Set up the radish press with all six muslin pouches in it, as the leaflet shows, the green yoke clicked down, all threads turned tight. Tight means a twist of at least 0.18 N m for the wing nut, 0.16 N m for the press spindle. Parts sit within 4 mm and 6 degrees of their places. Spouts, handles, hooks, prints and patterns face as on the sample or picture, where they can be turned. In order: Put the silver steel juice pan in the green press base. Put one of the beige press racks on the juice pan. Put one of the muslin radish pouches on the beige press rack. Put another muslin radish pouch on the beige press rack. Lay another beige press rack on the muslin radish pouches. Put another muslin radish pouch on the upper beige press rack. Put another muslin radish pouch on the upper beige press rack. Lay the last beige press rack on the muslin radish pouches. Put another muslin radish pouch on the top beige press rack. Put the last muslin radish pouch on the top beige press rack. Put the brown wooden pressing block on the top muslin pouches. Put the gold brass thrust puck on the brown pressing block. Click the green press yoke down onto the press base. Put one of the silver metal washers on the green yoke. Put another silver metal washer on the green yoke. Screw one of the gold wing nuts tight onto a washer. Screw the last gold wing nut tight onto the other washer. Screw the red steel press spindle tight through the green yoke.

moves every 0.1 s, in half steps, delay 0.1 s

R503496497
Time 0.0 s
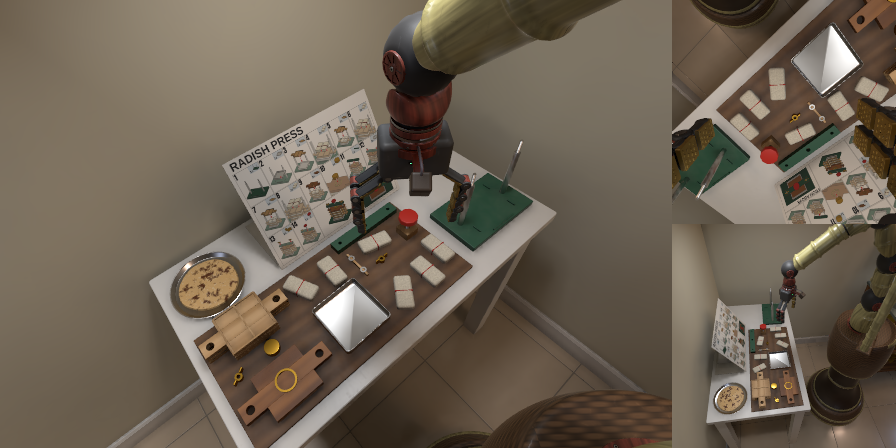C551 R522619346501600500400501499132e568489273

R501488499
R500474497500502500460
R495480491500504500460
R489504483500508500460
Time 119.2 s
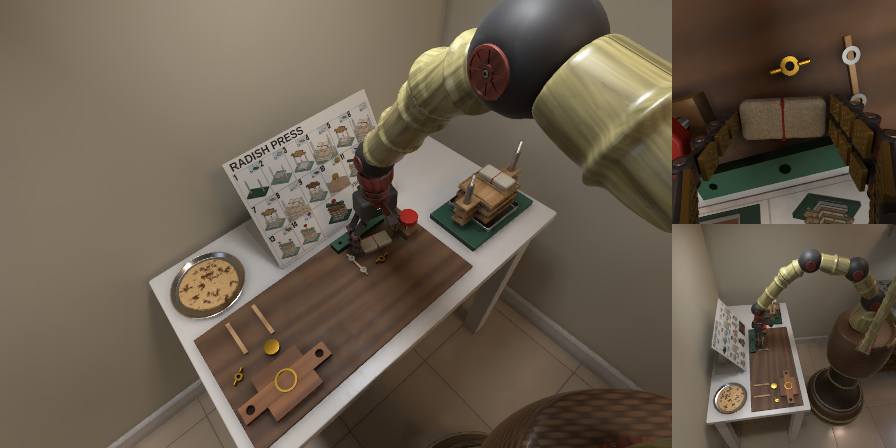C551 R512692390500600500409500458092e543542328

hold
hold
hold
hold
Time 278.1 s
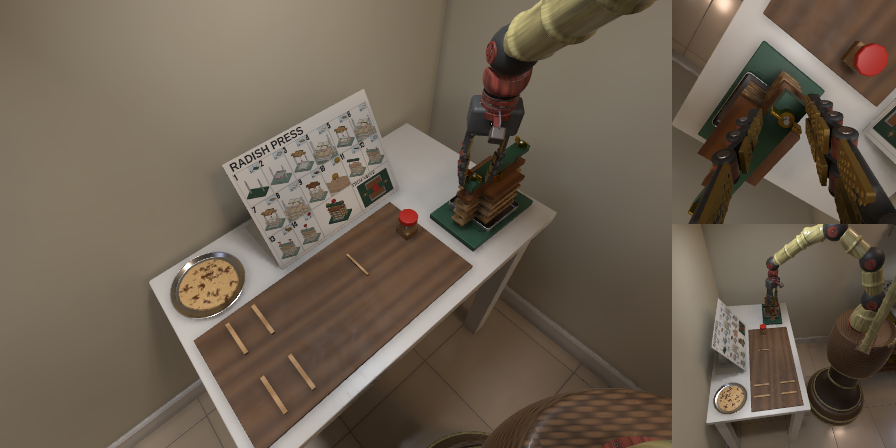C551 R569649401500600501401500510045e578514317

R501498499500426500467
R501498499500458500500
hold
R503496497500498500500
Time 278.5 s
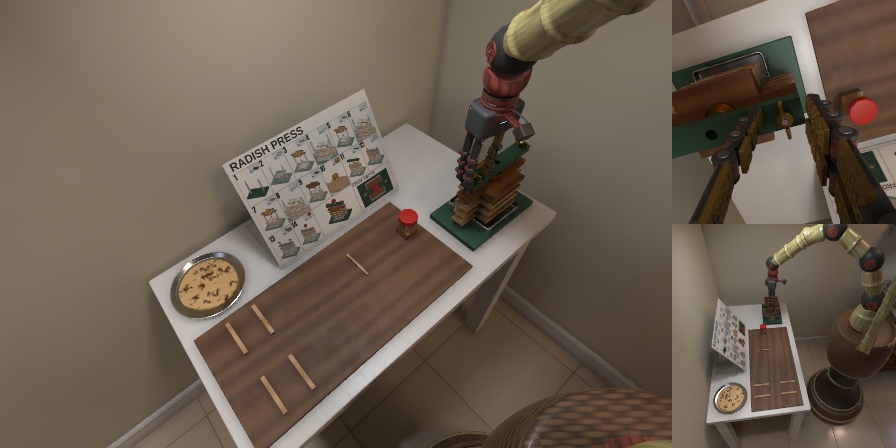C551 R569649401500600501409500458045e578515317

hold
hold
hold
hold
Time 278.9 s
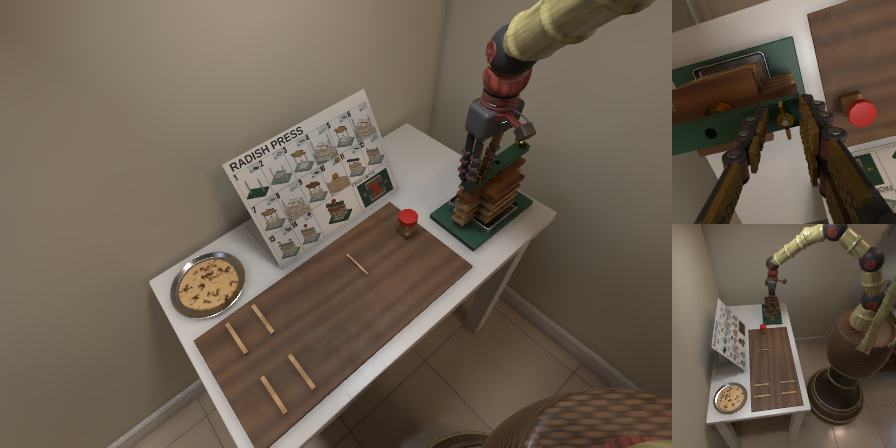C551 R569649401500600500409500458028e578515317

hold
hold
hold
R501496499500500500496
hold
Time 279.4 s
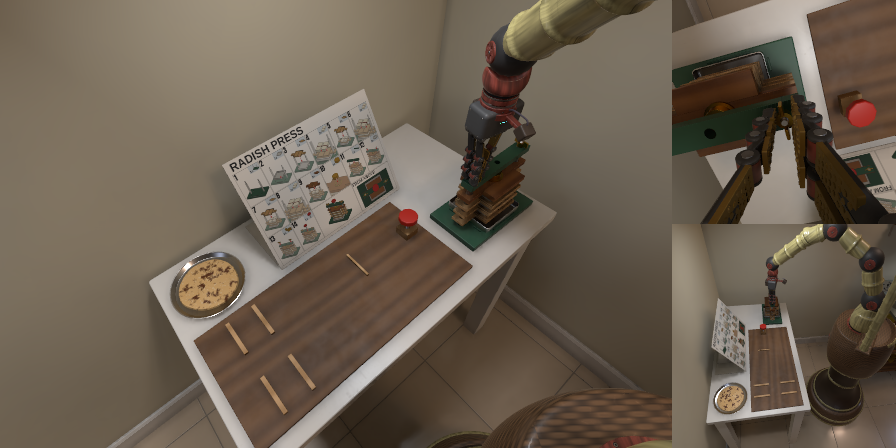C551 R569649401500600500409500458015e578515317

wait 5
R503496497500530500500
R503496497500556500500
R503496497501564501500
R503496497501556501500
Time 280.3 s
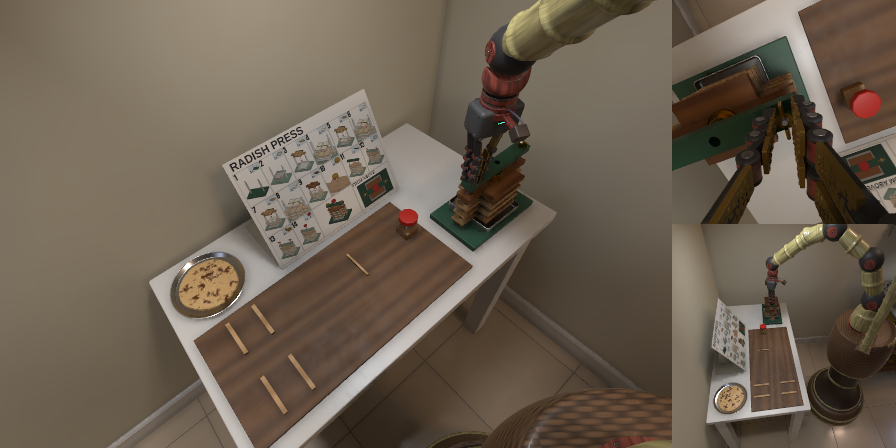C551 R569649401500600500403500475015e578515317

R504496496500552500500
R504496496500550500500
R504496496500550500500
R506496497500548500500
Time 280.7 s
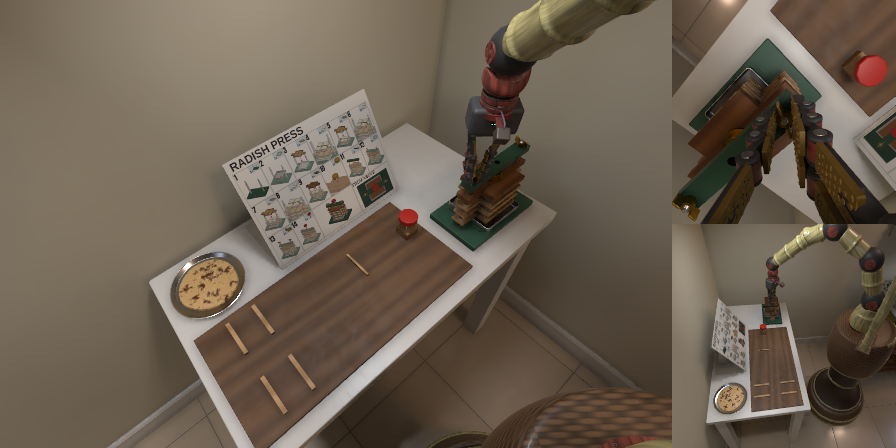C551 R569649401500600501401499512015e578514317

R503496497500500500500
hold
hold
hold
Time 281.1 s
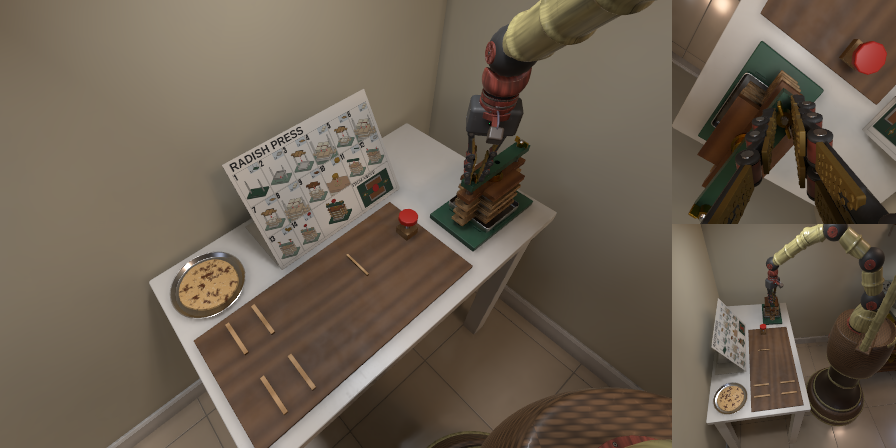C551 R569649401499600501402499521015e578514317

hold
R502496496500500500500
R502496496500508500500
R502496496500518500500
R503496497500522500500
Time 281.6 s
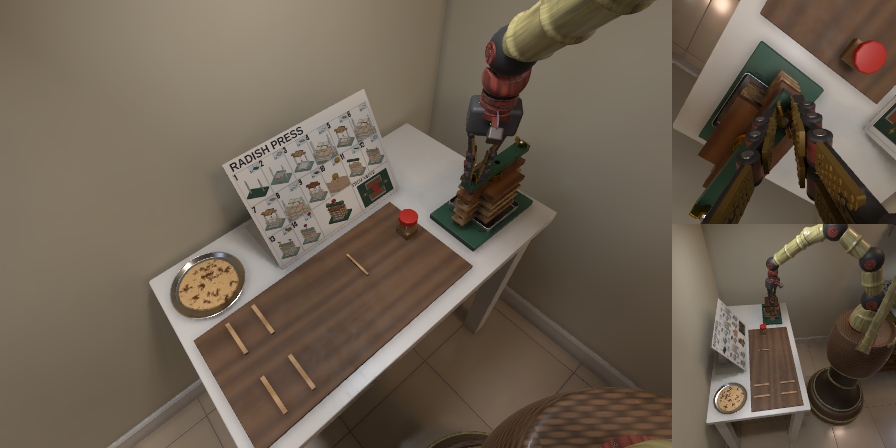C551 R569649401500600501403499524015e578514317

R503496497500518500500
R503496497500512500500
hold
hold
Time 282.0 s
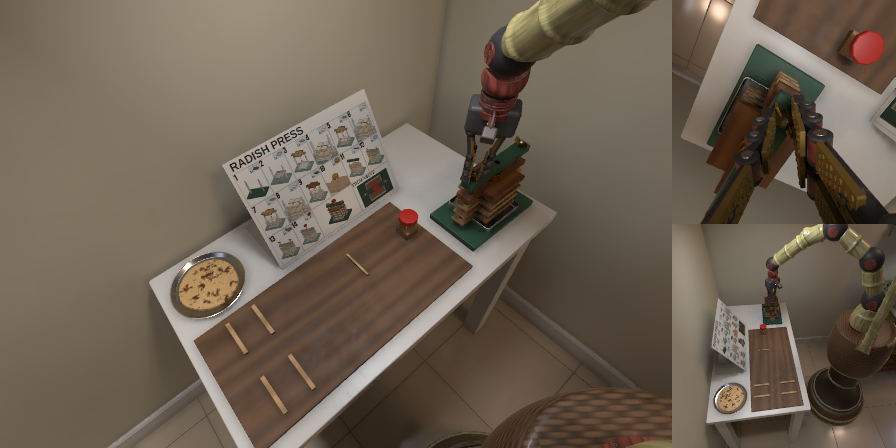C551 R569649401500600501406500534016e578514317

hold
hold
R503496497499502501515
hold
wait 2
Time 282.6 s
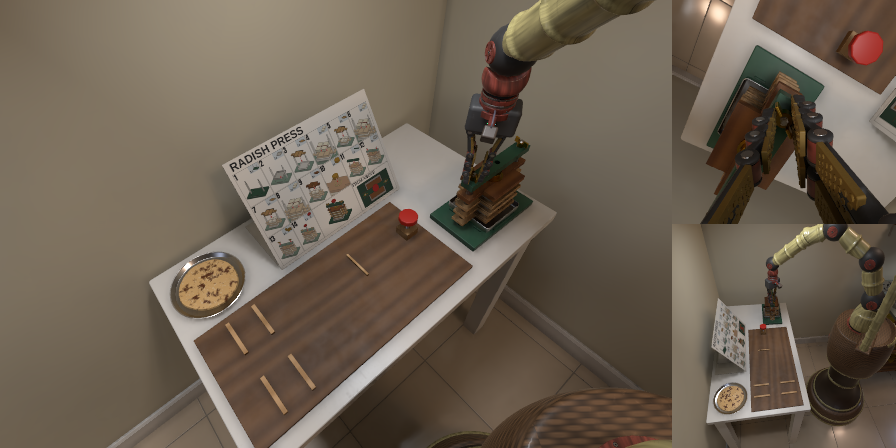C551 R569649401499600501406499534016e578514317

hold
hold
hold
hold
R503478497501502501500
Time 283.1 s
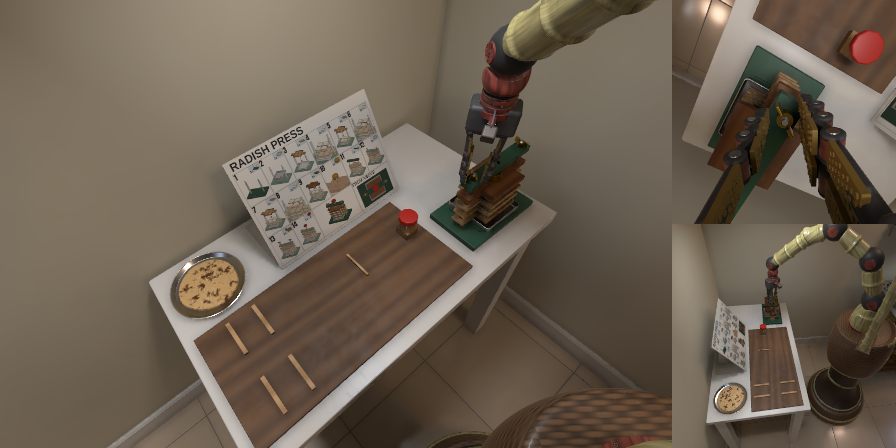C551 R569649401499600500406499535031e578515317

R497460497500502500533
R477450496501500499500
R451460494500498500500
R422486493500494500500
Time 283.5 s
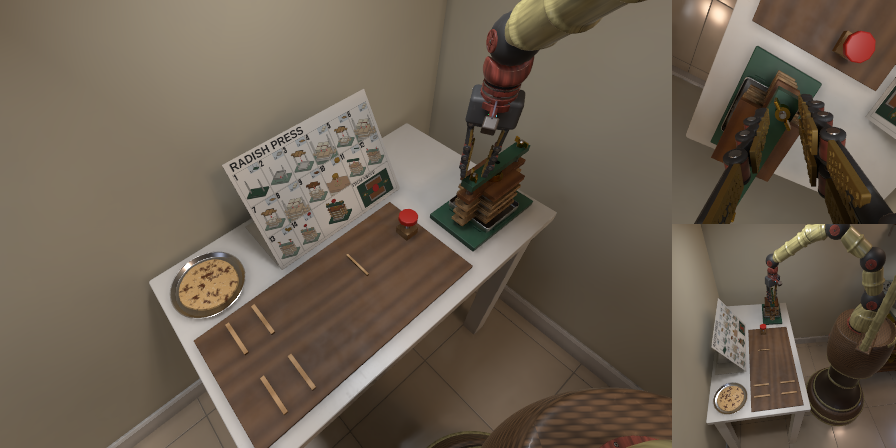C551 R567643401500600501406499535031e577512314

R405518495500492500500
R408554495500492500500
R421574497499492501500
R435582495500492503500
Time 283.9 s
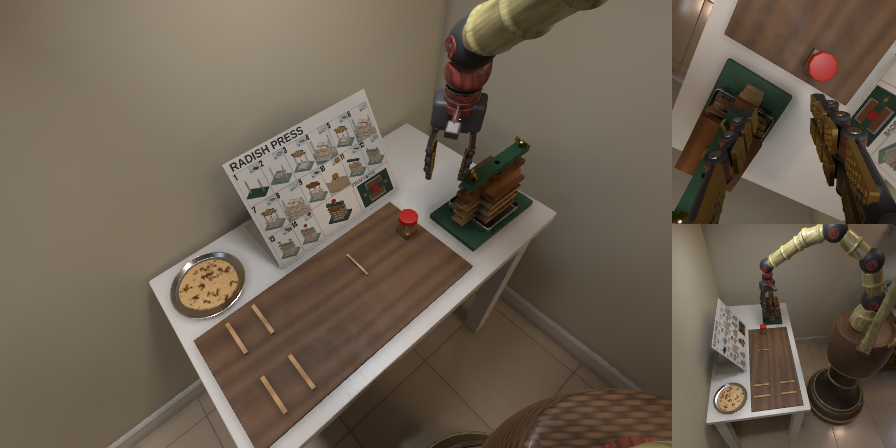C551 R550645400500600501405500531059e569514316

R444580495501494501500
R456566494501496501500
R468550495
R480530496
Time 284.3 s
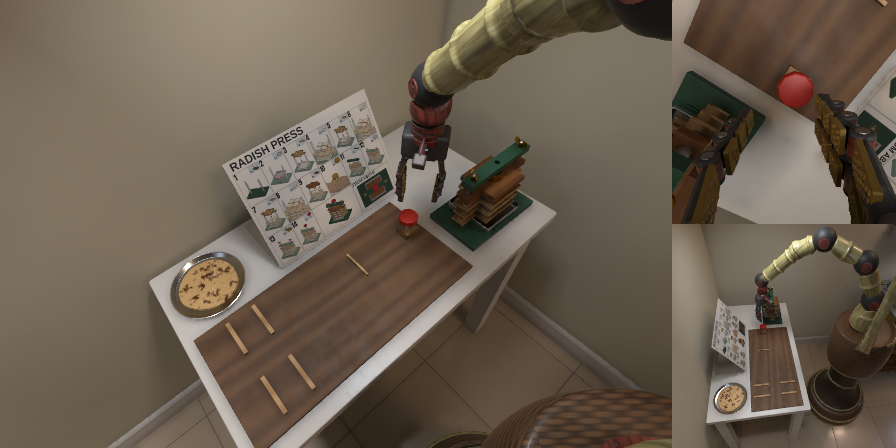C551 R537662399500600500404500527064e561524322

R489518497
R496506498
hold
hold
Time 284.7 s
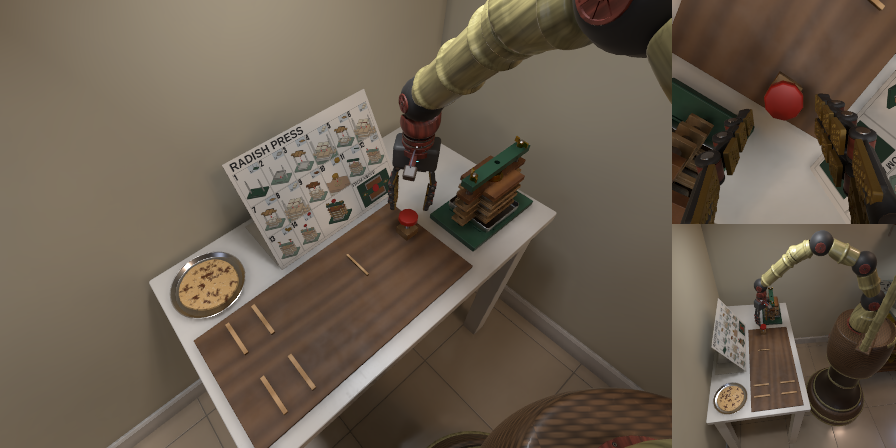C551 R534667399500600500404500526064e559527324

hold
R503510497503498500500
R502526496504498499500
R500536494506498497500
R500534497
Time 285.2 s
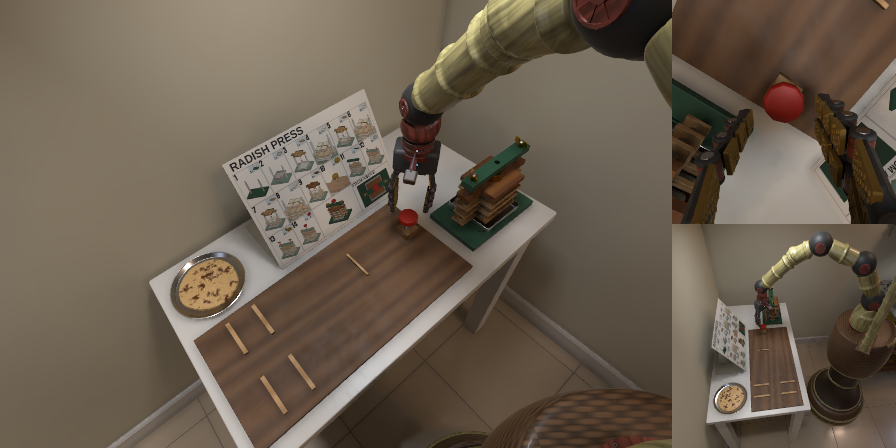C551 R534670399500600502403499525064e559528324

R500530497503500500500
R503526497
R501520499
R501514499
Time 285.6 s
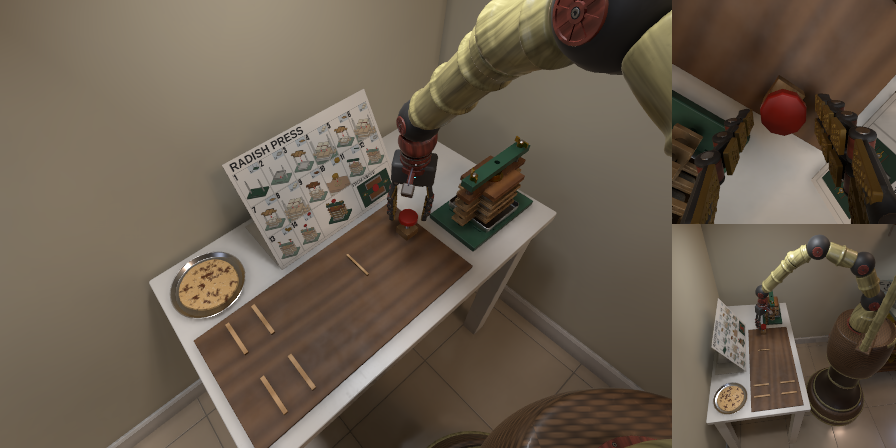C551 R534677399501600504403500525064e558532326

hold
hold
R503496497501500501460
R503498497500500500460
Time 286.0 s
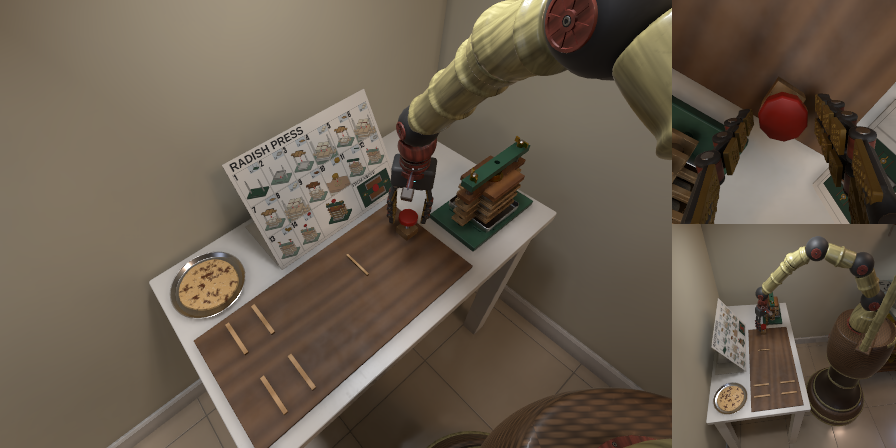C551 R534679399500600504403500525064e557533327

R503498497500500500460
hold
hold
R501494499500500500460
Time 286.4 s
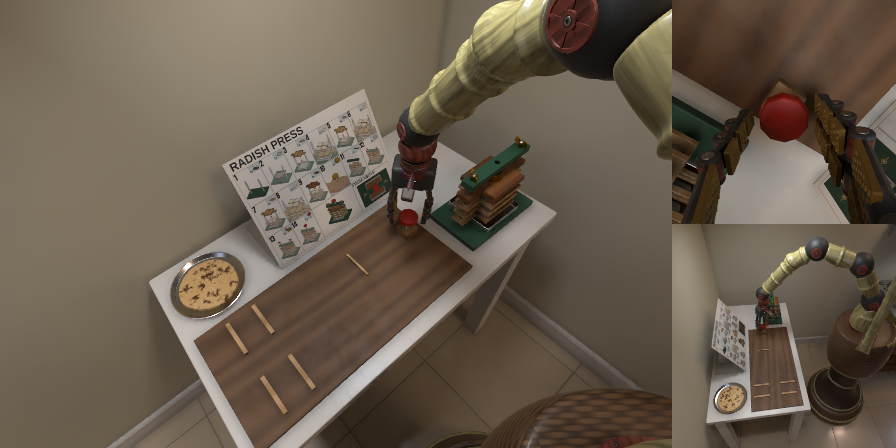C551 R534680399500600504403499525061e557533327

R501494499500500500460
R501496499500500500490
R501496499500500500490
R501496499500500500490
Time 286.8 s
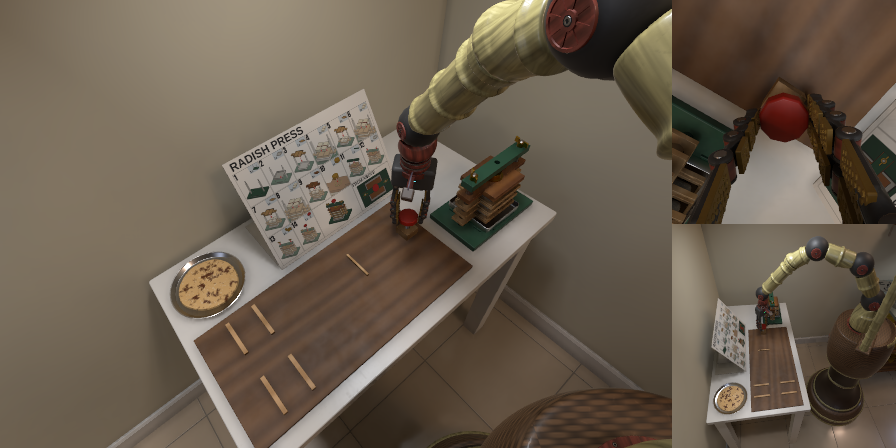C551 R534680399500600504403500525048e557533327

hold
hold
hold
hold
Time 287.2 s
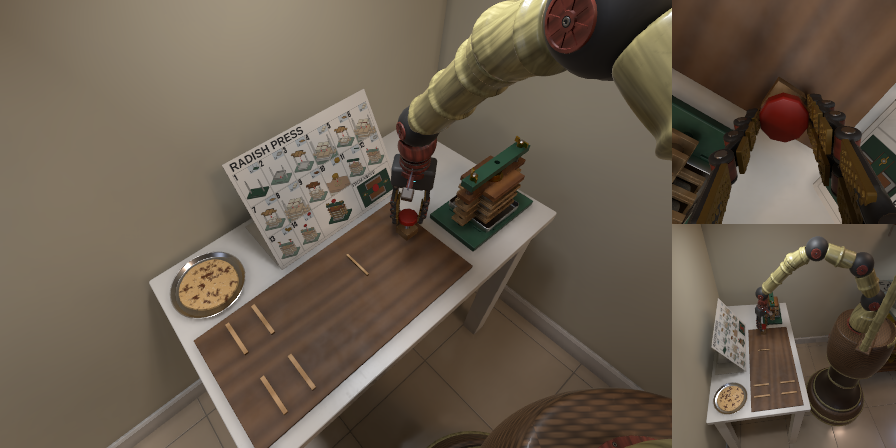C551 R534680399501600504403500525048e557533327

hold
R503480497
R503462497503498500500
R507446499503486500500
R513438499500470500500
R525422507499442499500
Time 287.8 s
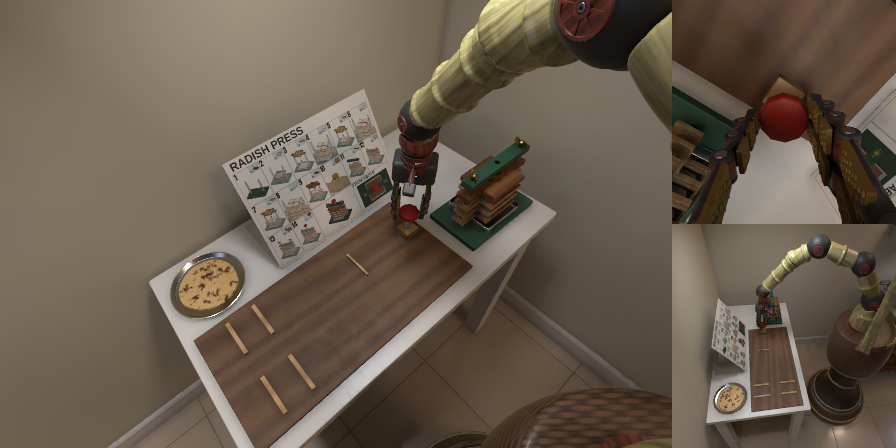C551 R534674399500600505402499522048e558529325

R538410509499418499500
R545408510499402499500
R546414509499396499500
R544422509499392499500
